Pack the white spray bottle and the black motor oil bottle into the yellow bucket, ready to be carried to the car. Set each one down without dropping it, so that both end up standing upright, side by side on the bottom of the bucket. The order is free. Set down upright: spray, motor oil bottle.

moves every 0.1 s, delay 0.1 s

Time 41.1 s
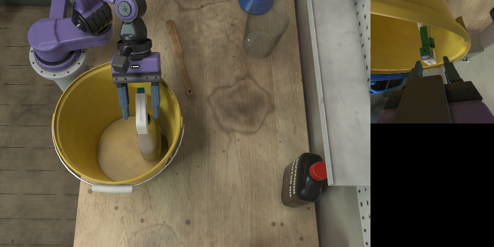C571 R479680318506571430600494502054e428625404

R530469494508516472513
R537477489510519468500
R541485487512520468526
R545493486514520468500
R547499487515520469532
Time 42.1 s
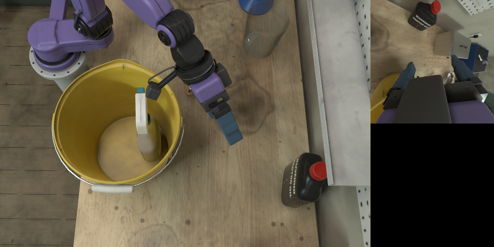C571 R527671306547575454516442420094e452624378

R552512487523519475500
R551513486524518477500
R549514487524516479500
R543514489521514483500
R537514491517511486500
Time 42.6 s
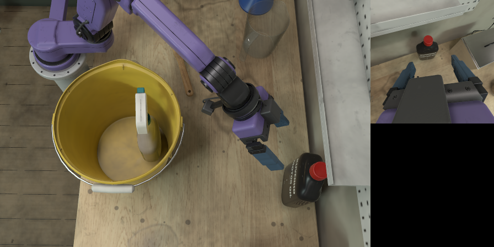C571 R555678299564570468470485406094e468631362

R528513492512507491500
R519511494506503495500
R509506496502501498500
hold
R500500500
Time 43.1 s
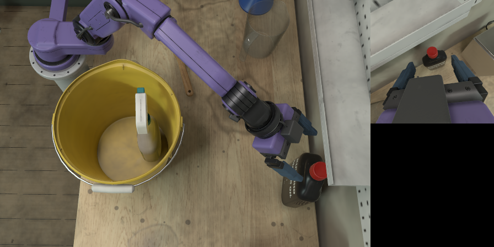C571 R564683296568567472462500407094e474635356

hold
R500502500500500500495
R500509499500500499500
R501517497500500499489
R511520494500500499500
R522520491499500499495
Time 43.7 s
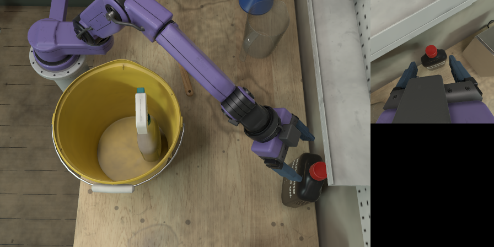C571 R566689294569566472462501407083e477638354

R526517491499499500500
R525513492500500501495
R520511493
R515509496
R507505497
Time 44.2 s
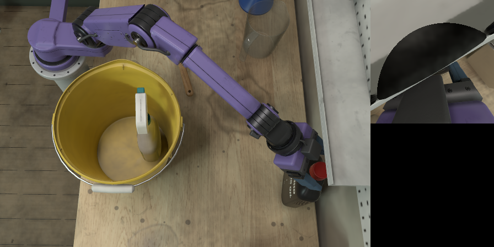C571 R578697290569567472462500407073e486647347

hold
hold
R500500500500500500460
R500500500500500500460
R500500500500500500460
R500500501500500500460
